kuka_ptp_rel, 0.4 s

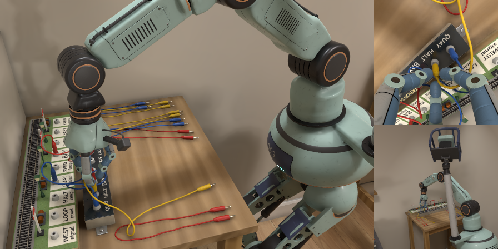R joints -12 36 71 -3 59 -4, 588 125 90, 6 1 -100, 95 29 6, 13, tips 0 -14 147, 13 8 147, -13 7 147. Torso joints 193. Base. Camera 557 744 612, -24 -80 -55, -96 29 0

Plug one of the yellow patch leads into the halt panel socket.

GRIP(0.0)
SET_thumb({thumb_x 0.0, thumb_y 4.0, thumb_z -2.9})
SET_index({index_x -5.2, index_y -3.3, index_z -3.8})
SET_middle({middle_x 5.4, middle_y -3.3, middle_z -3.8})
